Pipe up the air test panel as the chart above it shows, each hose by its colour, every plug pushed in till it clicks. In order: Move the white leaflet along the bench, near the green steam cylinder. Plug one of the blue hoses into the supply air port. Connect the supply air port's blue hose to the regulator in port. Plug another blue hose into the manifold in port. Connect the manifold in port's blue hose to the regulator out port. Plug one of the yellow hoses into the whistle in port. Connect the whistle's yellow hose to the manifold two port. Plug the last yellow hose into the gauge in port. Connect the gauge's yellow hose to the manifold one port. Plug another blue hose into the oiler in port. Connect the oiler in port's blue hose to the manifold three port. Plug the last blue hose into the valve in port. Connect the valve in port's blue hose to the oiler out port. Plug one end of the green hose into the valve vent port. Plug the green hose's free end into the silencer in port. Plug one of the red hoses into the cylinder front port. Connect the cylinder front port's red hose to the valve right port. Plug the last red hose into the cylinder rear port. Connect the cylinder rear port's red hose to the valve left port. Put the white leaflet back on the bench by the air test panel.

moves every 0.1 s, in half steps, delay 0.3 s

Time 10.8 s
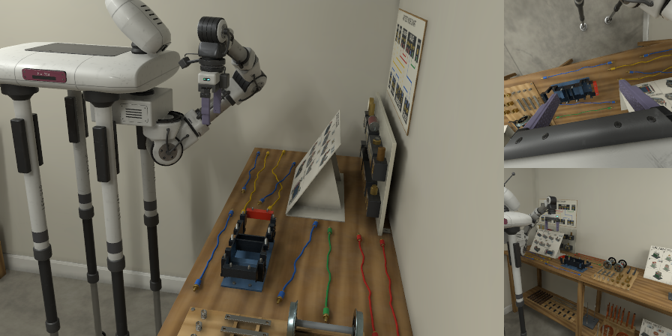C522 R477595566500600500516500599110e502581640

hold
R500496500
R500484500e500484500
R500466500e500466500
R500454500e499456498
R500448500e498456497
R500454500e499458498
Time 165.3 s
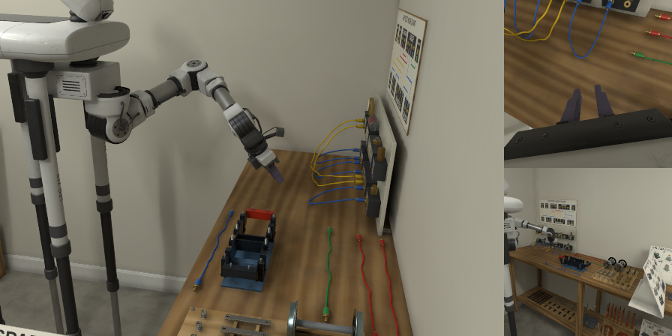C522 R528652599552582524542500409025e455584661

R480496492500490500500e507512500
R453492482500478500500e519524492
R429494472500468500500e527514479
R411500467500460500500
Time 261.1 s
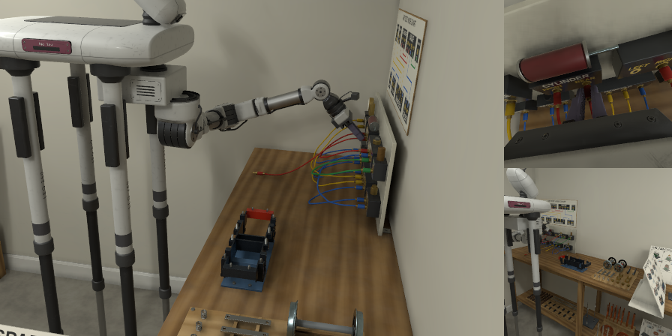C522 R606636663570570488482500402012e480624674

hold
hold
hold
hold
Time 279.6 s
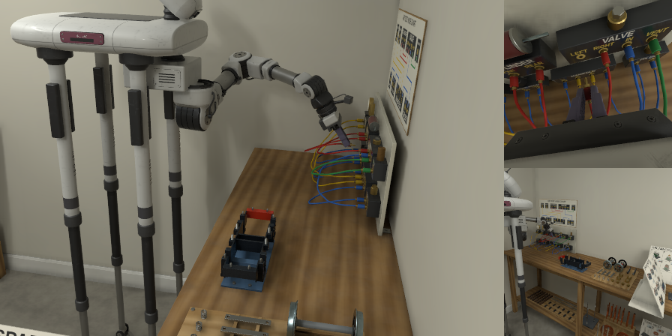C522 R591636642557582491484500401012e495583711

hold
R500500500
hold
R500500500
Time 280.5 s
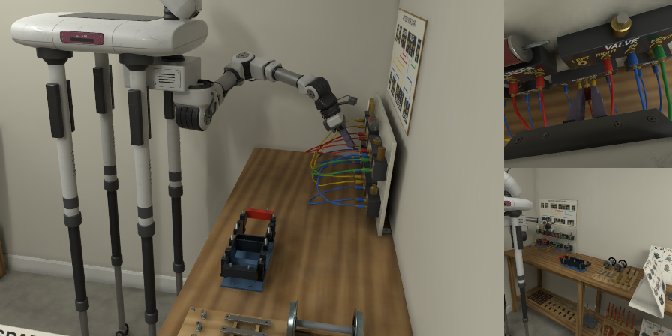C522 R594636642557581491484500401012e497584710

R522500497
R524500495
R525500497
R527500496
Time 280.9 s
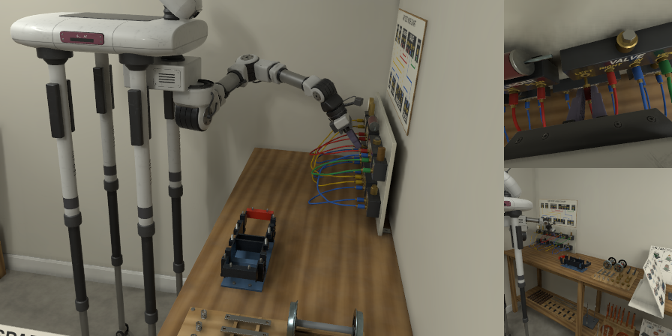C522 R600637641559580491485500401012e501585708

R525500497500500497500
R523502498
R516500498
R510500500
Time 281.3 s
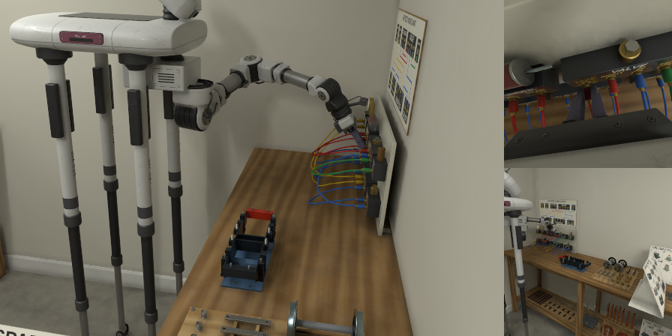C522 R603636640559580491485500401012e504585706

R507500500
R503500500
R498500501
hold
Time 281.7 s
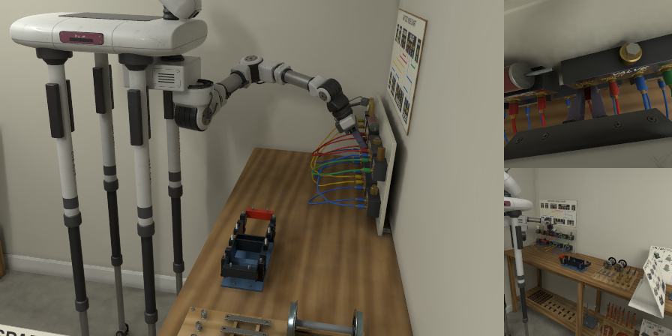C522 R604636640559580491485500401012e504585706

R498500501
hold
hold
R498500501500500500513
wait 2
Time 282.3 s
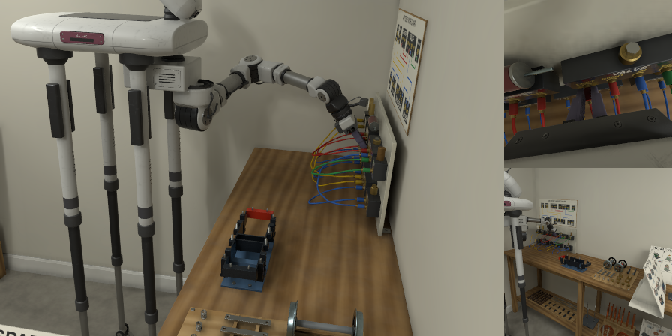C522 R604636640560579491485500401012e503586707

hold
hold
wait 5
R496494501
R488482501
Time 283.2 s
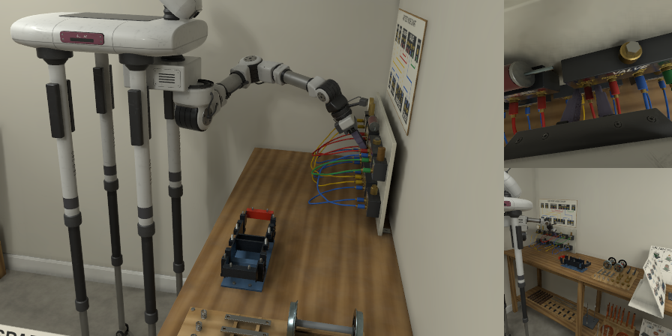C522 R603636641560579491485500401025e503586707

R480468502
R473456500
R470454482497500502535e490490502
R474458452494500502500
R477464426491500501500
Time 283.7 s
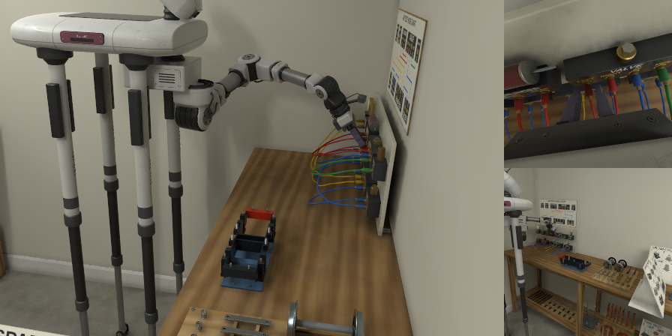C522 R600632641560579491485500401025e499582708

R479468407488500501500e543512477
R480470402488500501500e552520473
R480474402488500501500
R480472399488500501500
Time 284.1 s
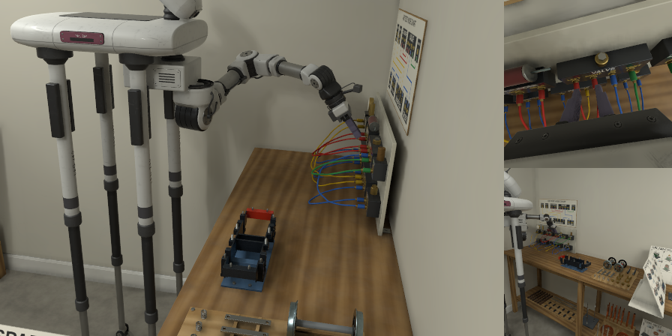C522 R594623629560579487485495401041e504582705

R479474397488500501500
R477476398488500501500e557512452
R477476398487500499500e557518450
R480478399486500500500
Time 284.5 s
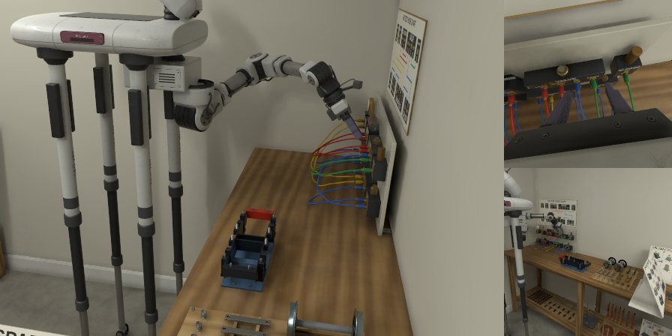C522 R590617608559578480485486402060e514580696

R479478397488500501500
R479480397488500501500
R479482397488500501500
R479484397487500499500e547516428
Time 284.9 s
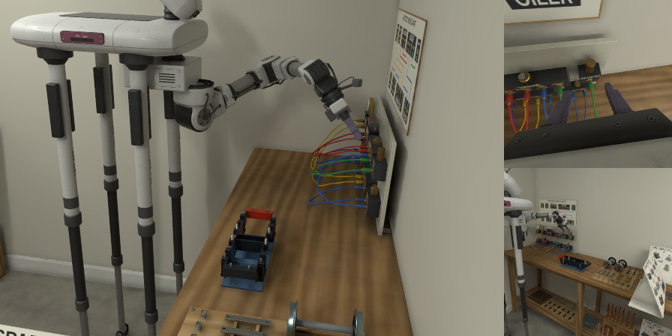C522 R586612586559576473486477404060e525581684

R477484398487500499500e547524425
R477486398487500502500
R479486397488500501500
R479488397487500499500
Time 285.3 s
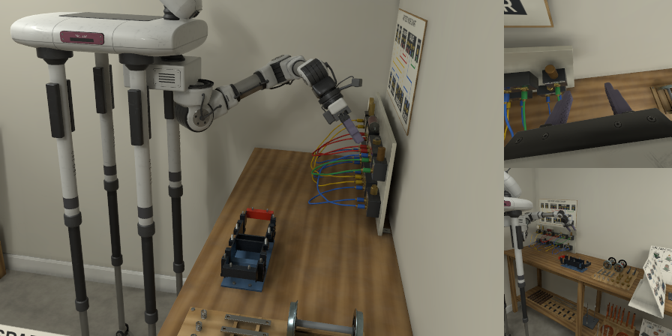C522 R581608563559574467486469406060e534582668

R479490397487500499500
R477492398488500501500
R476492397488500501500
R479494407488502501500
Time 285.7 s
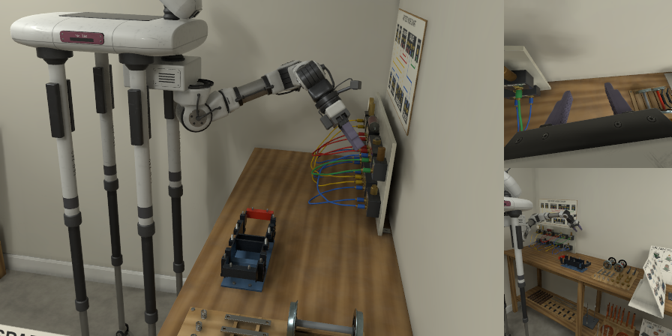C522 R576605541558571460486460409060e539580650

R484496428490502500500
R490498455
R497498482497500500500
hold
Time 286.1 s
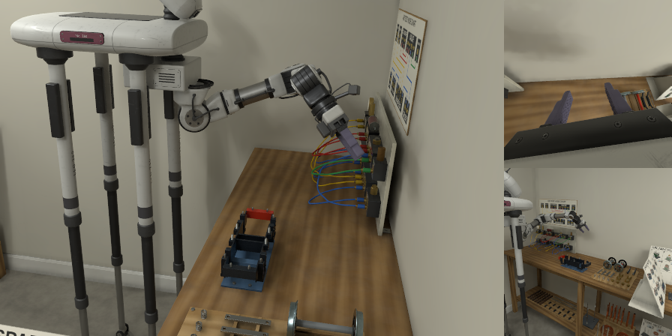C522 R572604520557568454487453413060e541580634

hold
hold
B500499500
B499497500
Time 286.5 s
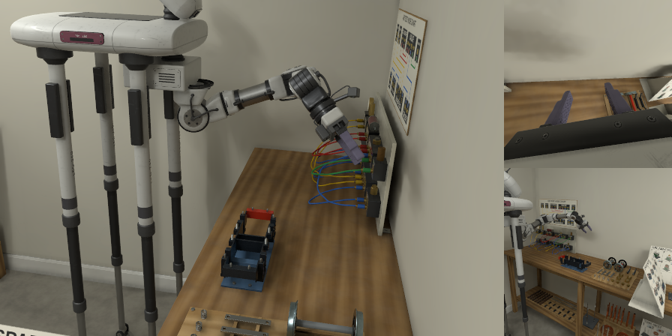C522 R571603517557567453487451414060e541581632

B497494500
R499500498 B495491500
B494488500
B492486500
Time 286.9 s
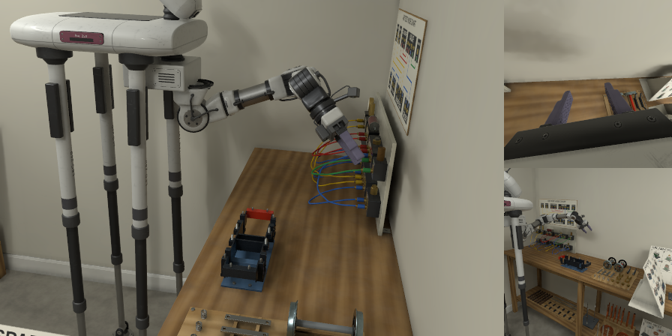C522 R571603516557567453487451414060e540581631

B491483500
B489480500
B488477500
B487475499
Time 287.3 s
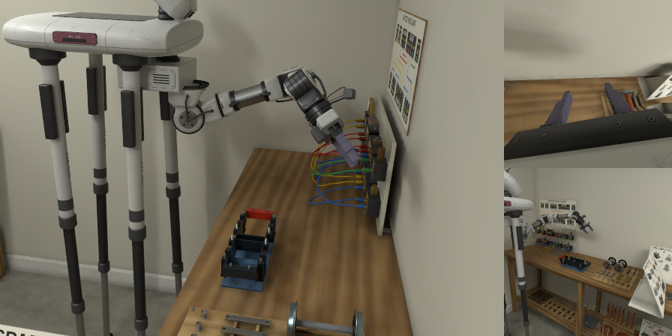C522 R566603510557567453487451414060e536581625

B486473499
B484470500
B483468500
B482466500
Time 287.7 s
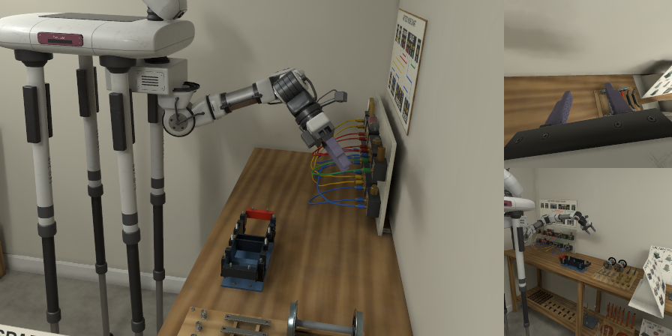C522 R558603499557567453486451414060e529581615

B481464500
B480462500
B479460499
B478459499
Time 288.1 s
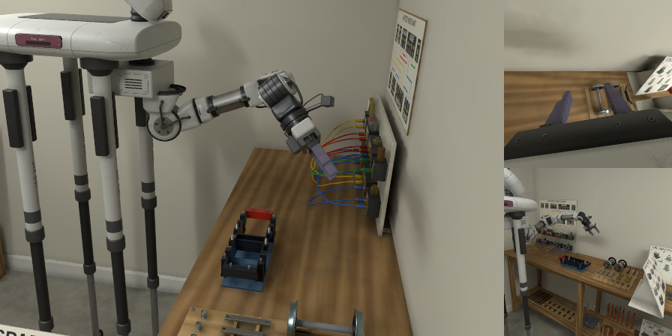C522 R549603487557567453486451414060e519581602

B478458500
B477457500
B477456500
B476455500
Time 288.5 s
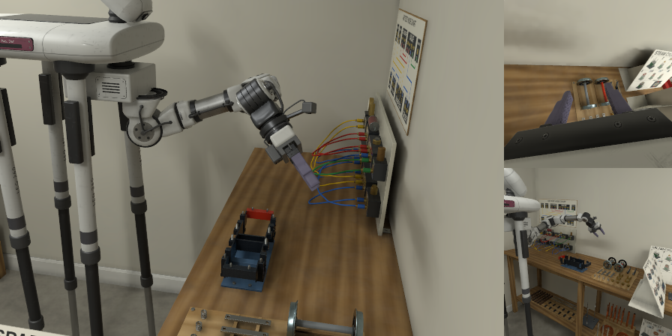C522 R537603471557567453486451414060e507581586

B476454500
B476454499
B476454499
B476455500
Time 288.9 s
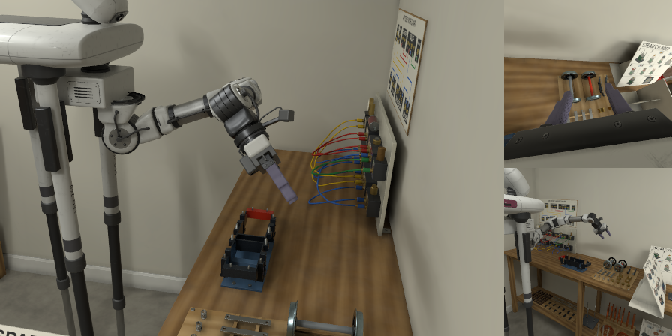C522 R522603451557567453486451414060e493581569

B476455500
B476455500
B476455499
B477456499
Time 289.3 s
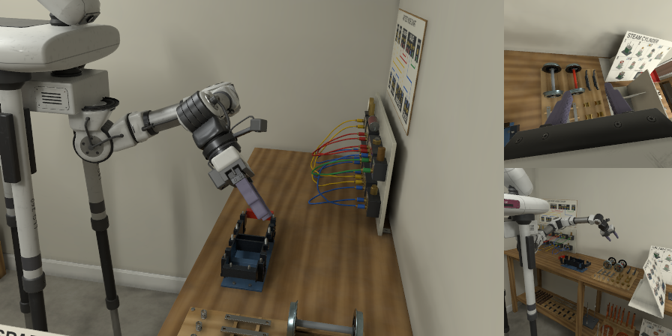C522 R510603435557567453486451414060e480581551

B478458500
B478459500
B479460500
B480462500
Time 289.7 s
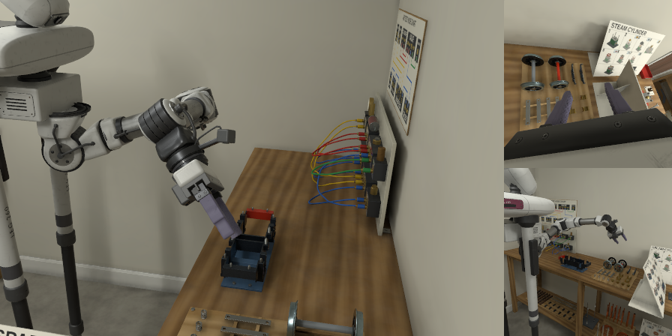C522 R497603417557567453486451414060e467581533

B481463500
B481465499
B482467499
B484470500
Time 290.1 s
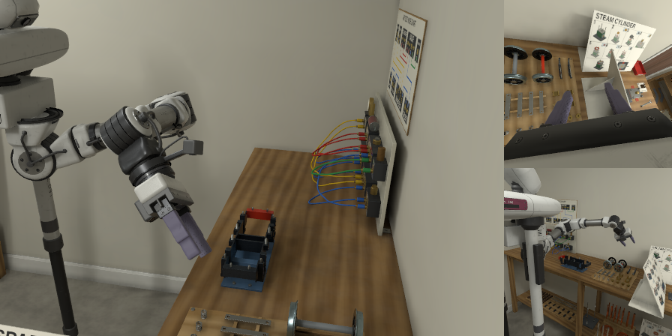C522 R485603402557567453486451414060e456581518

B485472500
B486474500
B488476500
B489479500
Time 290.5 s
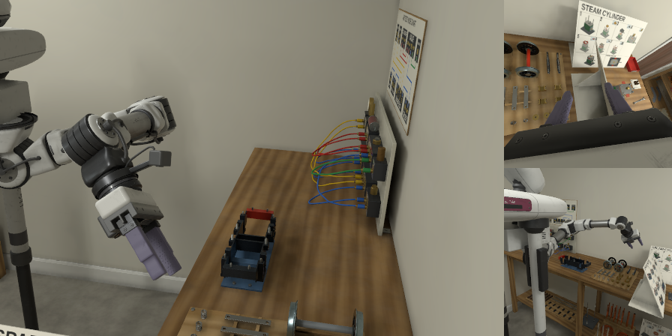C522 R476603390557567453486451414060e446581506

B490482500
B492485500
B494488500
B495491500
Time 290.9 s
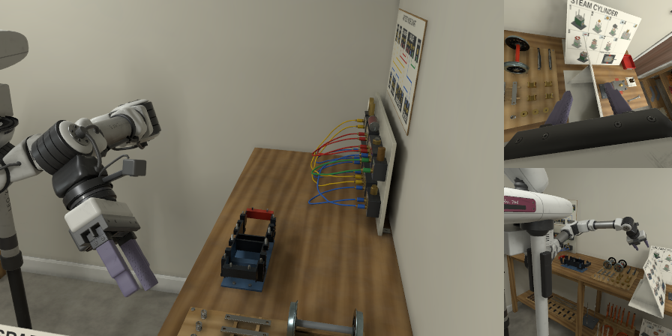C522 R469603382557567453486451414060e440581497

B496493500
hold
hold
hold
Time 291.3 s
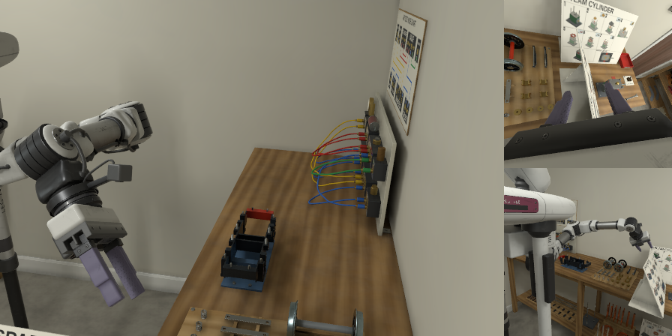C522 R466603378557567453486451414060e437581493

R498516494
R494534485
R495546479
R501550477499498498500
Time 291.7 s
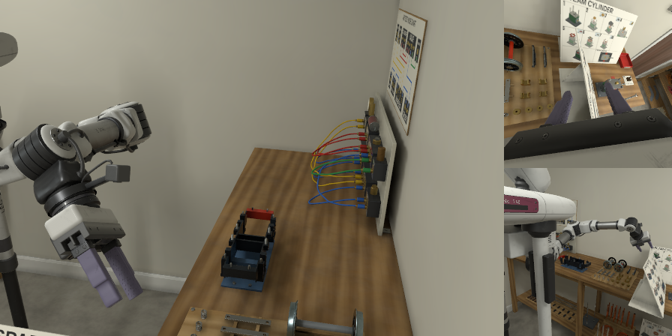C522 R466606377557567453486451414060e437581493

R511544478
R521536478
R527530479
R523528481
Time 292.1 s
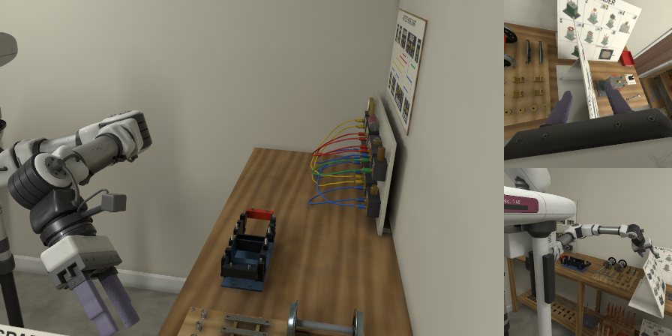C522 R467615372558567453486451414060e438586489

R520520486
R512514489
R505508494
hold
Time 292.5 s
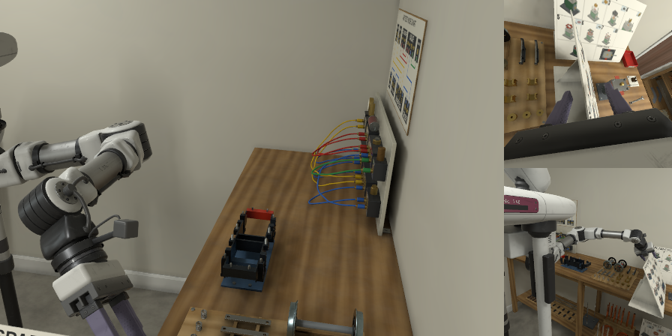C522 R472620368558567453487451414060e439589485

hold
R500498503500500500460
R500498500500500500460
R500500500500500500460
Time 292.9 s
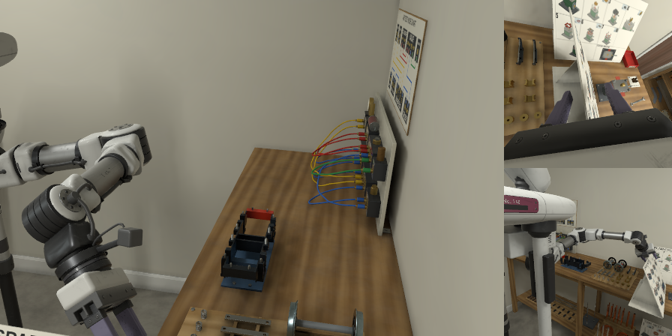C522 R472621368558567453486451414060e439590484

hold
hold
R500500500500500500460
R500500500500500500470
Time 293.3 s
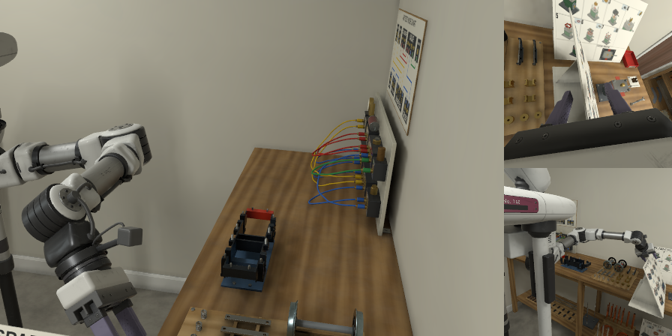C522 R472621368558567453486451414037e439590485

hold
hold
hold
hold
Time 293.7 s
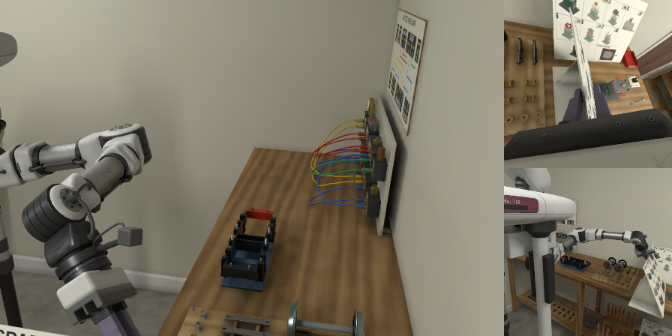C522 R472621368558567453486451414018e439590485

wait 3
R500492500
R500482500
R499462498
R500446500
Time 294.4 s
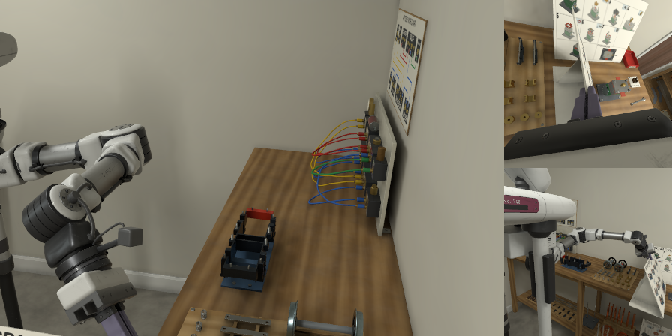C522 R472621368558567453486451414003e439590484

R500430500
R500420503
R497426510500502497500
R494440519505506497500
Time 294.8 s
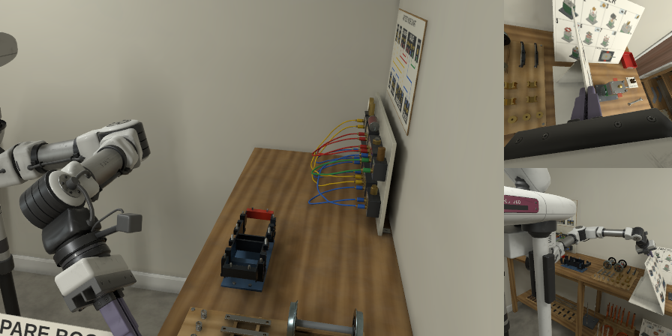C522 R472613368557567453486452414003e437585484

R487464534511512495500
R480482548516518491500e505504535
R479490557519520489500e507510541
R482492557520520491500
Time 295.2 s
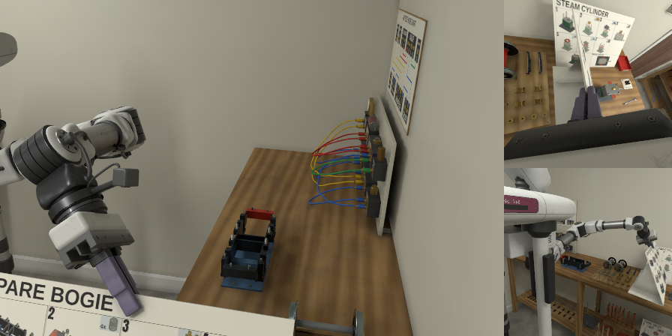C522 R471599371557568454483455412003e436579486

R482492557519520489500
R481492560518520487500
R481492563518520487500
R482492564516522488500
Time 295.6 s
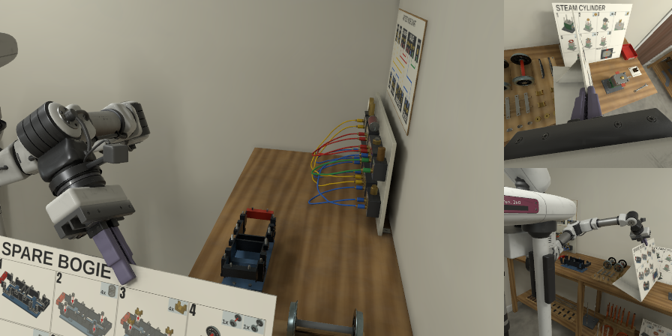C522 R467597383555571456466471411003e436579496

R481492567514524488500
R482494572510524490500
R480494580508526494500
R481494587503528498500
